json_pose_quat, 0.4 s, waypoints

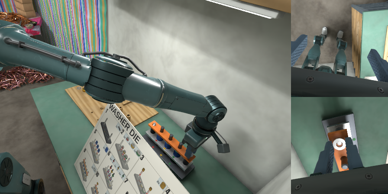R -157 -763 123, 1 0 -100, -38 93 0, 22. L 457 -15 438, 0 0 -100, 0 -100 0, 110. Base. Camera -429 -430 637, 72 -33 -62, -33 -94 12
{"right": {"position": [-0.157, -0.763, 0.123], "rotation": [0.002, -0.193, 0.981, -0.001], "gripper": 0.022}, "left": {"position": [0.457, -0.015, 0.438], "rotation": [0.000, 1.000, 0.001, 0.000], "gripper": 0.110}, "base": [0.000, 0.000, 0.000]}

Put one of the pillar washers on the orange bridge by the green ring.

{"right": {"position": [-0.158, -0.763, 0.116], "rotation": [0.003, -0.193, 0.981, -0.002], "gripper": 0.014}}
